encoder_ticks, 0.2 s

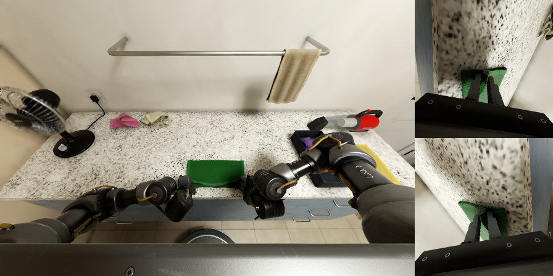R joints 65 27 -121 131 -65 -91 100, 398 -171 280, 71 16 -68, -70 14 -70, 16. L joints 30 23 -75 124 -53 -102 39, 399 94 278, 72 0 -70, 70 1 72, 16. Torso joints 816. Base. Head 0 50. Camera 127 0 920, 64 0 -77, 0 -100 0
2790,2355,673,3537,1312,1015,3191,16,2386,2309,1193,3453,1447,882,2490,16,816,0,0,2048,2049,2617

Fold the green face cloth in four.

2817,2390,699,3580,1338,1096,3149,36,2343,2318,1260,3478,1469,908,2424,34,816,0,0,2048,2050,2617
